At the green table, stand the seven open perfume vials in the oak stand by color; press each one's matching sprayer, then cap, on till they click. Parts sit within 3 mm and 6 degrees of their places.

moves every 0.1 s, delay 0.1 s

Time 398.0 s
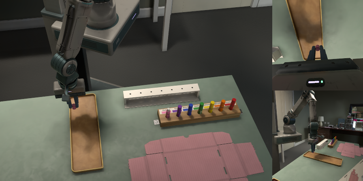C549 R439753451500600500401500486015e469621496

R556485496
R559493496
R560499496e535502511
R560500496e535504511
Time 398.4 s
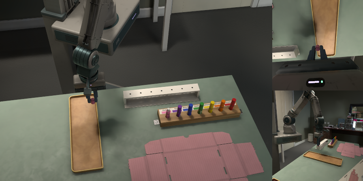C549 R461747449499600500401499486015e483620502

R560500496e533506510
R560500496e531506511
R560500496e530508510
R560500496e530509510
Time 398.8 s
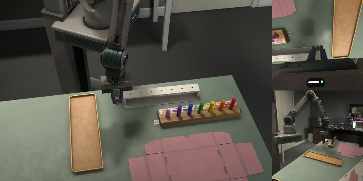C549 R485747448499600500401499486015e496623506

R560500496
R560500496
R560501496
R558501496
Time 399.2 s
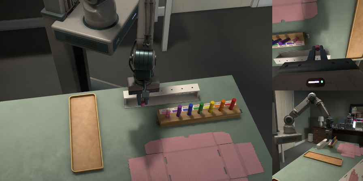C549 R512747445500600500401499485015e508627510

R550502497
R538502498
R521501499
hold
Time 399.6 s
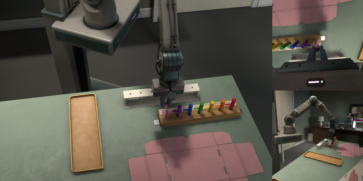C549 R528748445500600500401500485015e515632511

hold
hold
hold
hold
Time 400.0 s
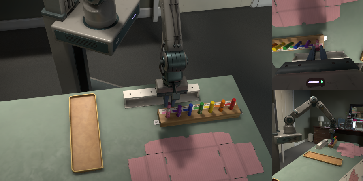C549 R529748445500600500401500485015e514632511

R500503499
R500506499
R500508499
R500509500
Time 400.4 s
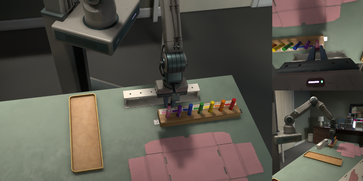C549 R529750444500600500401500485015e515633510

R499509501
R499508501
R500506501
R500505501
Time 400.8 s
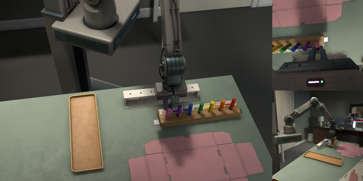C549 R528753445500600500401500485015e515635509

hold
hold
hold
R499507501
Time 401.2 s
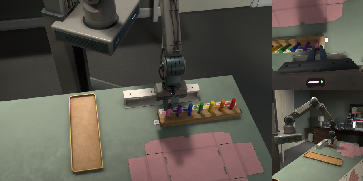C549 R529753445500600499401500485015e515635509

R499512501
R498514502
R498515503
R498515503
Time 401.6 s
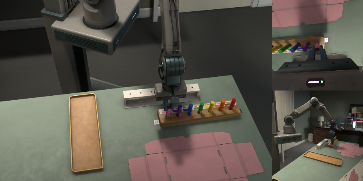C549 R529754445501600499401501485016e515635509

R498512502
R499505500
R500500499
R500498499
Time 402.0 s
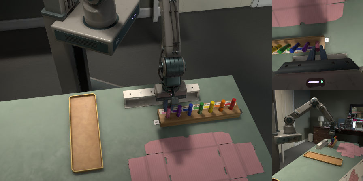C549 R529755445500600500401500485015e516636508

hold
hold
hold
hold
R500500500500500500513
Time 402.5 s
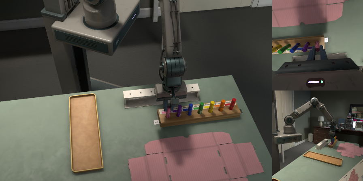C549 R529754445500600500401500485015e516636509

hold
hold
hold
R500494500
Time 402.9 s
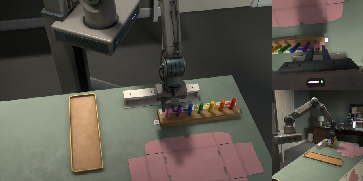C549 R529754445500600500401500485028e516636509

R500483500
R498469502
R496457506e491476521
R489455515
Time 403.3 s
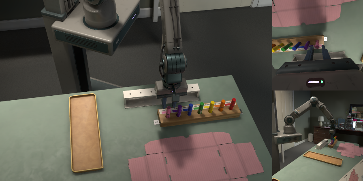C549 R528744445500600500401500485028e513630513

R481462527
R477474532
R479483529
R486491520
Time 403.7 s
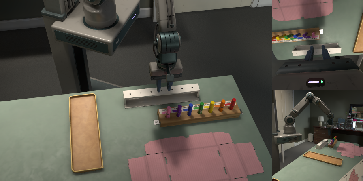C549 R521732455500600499401500485028e505617524

hold
R498500502
hold
R500500500
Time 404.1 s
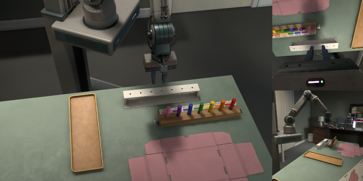C549 R518731459500600500401500485028e504616526

hold
hold
hold
hold
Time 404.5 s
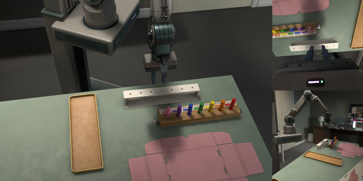C549 R518730459500600500401500485028e504616526

hold
hold
hold
hold
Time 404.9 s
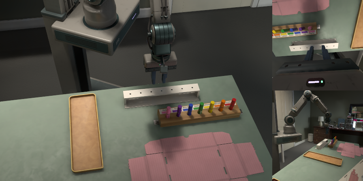C549 R518730459500600500401500485028e504616526

done
